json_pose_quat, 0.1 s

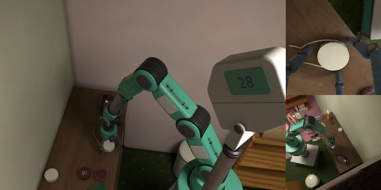R 634 124 814, -1 0 -100, -79 -62 0, 104. Camera -114 807 2440, 41 -53 -74, -73 -68 8
{"arm": {"position": [0.634, 0.124, 0.814], "rotation": [0.000, 0.899, -0.438, -0.003], "gripper": 0.104}}

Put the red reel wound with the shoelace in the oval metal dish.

{"arm": {"rotation": [0.000, 0.899, -0.438, -0.002], "gripper": 0.073}}
